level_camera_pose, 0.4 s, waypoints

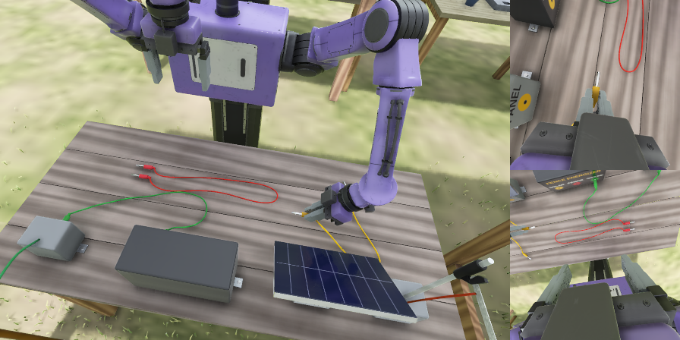R -133 350 493, 0 100 0, -99 0 16, 94. L 202 679 356, -54 84 9, 16 -1 99, 12. Base. Camera 772, 5 80 60, 100 -6 0
R467588373500600500401500516094 L551670339446584509516499599012 B500500500

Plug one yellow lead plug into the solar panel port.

L550671338445584496491499600000
